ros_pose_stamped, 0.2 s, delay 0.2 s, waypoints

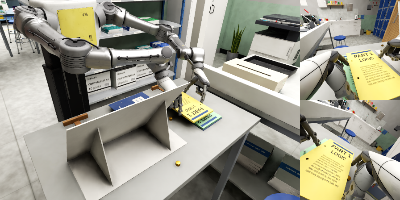R 727 24 56, 2 6 -100, 95 -30 0, 69, tips 9 -9 132, 17 106 136, 7 47 81, -11 43 72. L 763 178 56, -13 -52 -85, -98 19 3, 69, tips 9 9 133, 17 -106 135, 6 -47 81, -11 -43 71. Base. Camera 1054 -636 565, -48 69 -55, 81 59 4
right_pose: {position: {x: 0.7272, y: 0.0239, z: 0.0559}, orientation: {x: -0.807, y: -0.590, z: -0.026, w: 0.021}}
right_gripper: {position: 0.0694}
right_thumb: {thumb_x: 0.0089, thumb_y: -0.0092, thumb_z: 0.1324}
right_index: {index_x: 0.0167, index_y: 0.1057, index_z: 0.1360}
right_middle: {middle_x: 0.0065, middle_y: 0.0472, middle_z: 0.0806}
right_ring: {ring_x: -0.0109, ring_y: 0.0434, ring_z: 0.0715}
left_pose: {position: {x: 0.7632, y: 0.1776, z: 0.0557}, orientation: {x: 0.615, y: -0.738, z: 0.163, w: 0.223}}
left_gripper: {position: 0.0692}
left_thumb: {thumb_x: 0.0090, thumb_y: 0.0086, thumb_z: 0.1325}
left_index: {index_x: 0.0166, index_y: -0.1064, index_z: 0.1354}
left_middle: {middle_x: 0.0065, middle_y: -0.0472, middle_z: 0.0806}
left_ring: {ring_x: -0.0109, ring_y: -0.0435, ring_z: 0.0715}
base: {forward: 0.0000, left: 0.0000, turn_left: 0.000}

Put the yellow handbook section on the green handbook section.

right_pose: {position: {x: 0.7552, y: 0.0196, z: 0.0579}, orientation: {x: -0.805, y: -0.592, z: -0.033, w: 0.022}}
right_gripper: {position: 0.0552}
right_thumb: {thumb_x: 0.0095, thumb_y: -0.0060, thumb_z: 0.1330}
right_index: {index_x: 0.0207, index_y: 0.0998, index_z: 0.1380}
right_middle: {middle_x: 0.0063, middle_y: 0.0469, middle_z: 0.0811}
right_ring: {ring_x: -0.0109, ring_y: 0.0434, ring_z: 0.0717}
left_pose: {position: {x: 0.7878, y: 0.1609, z: 0.0557}, orientation: {x: 0.614, y: -0.738, z: 0.169, w: 0.224}}
left_gripper: {position: 0.0547}
left_thumb: {thumb_x: 0.0095, thumb_y: 0.0050, thumb_z: 0.1333}
left_index: {index_x: 0.0219, index_y: -0.0983, index_z: 0.1373}
left_middle: {middle_x: 0.0062, middle_y: -0.0469, middle_z: 0.0811}
left_ring: {ring_x: -0.0103, ring_y: -0.0432, ring_z: 0.0713}
base: {forward: -0.0008, left: -0.0003, turn_left: 0.001}
